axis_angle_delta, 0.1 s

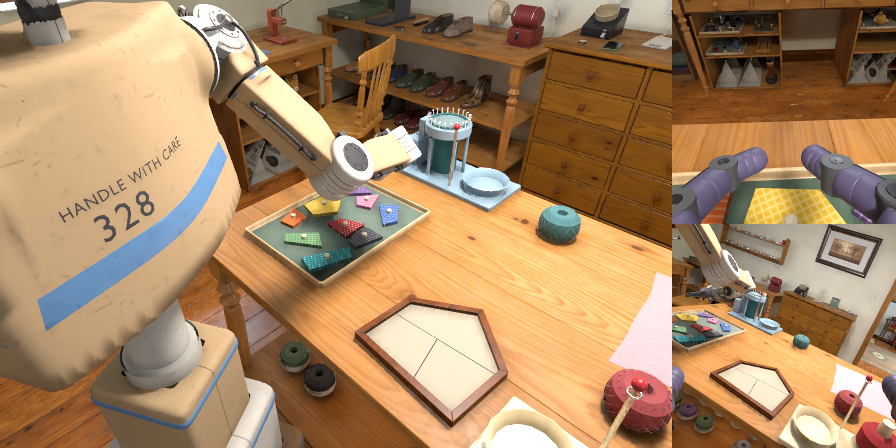R 371 -260 336, 14 99 -7, 95 -11 28, 126, tips 0 -74 146, 0 74 147. L 79 614 130, -77 46 -44, 50 86 1, 21, tips 0 20 146, 0 -18 146. Base. Camera 449 -389 724, -26 77 -59, 95 30 -3

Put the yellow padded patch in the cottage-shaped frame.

right position: 0.0 0.0 0.0; rotation: -0.36 -0.88 -0.29 0.1
left position: 0.0 -0.6 -2.1; rotation: -0.60 -0.80 0.08 6.7; thumb: 0.0 0.0 0.0; index: 0.0 0.0 0.0
base: 0.0 0.0 0.0
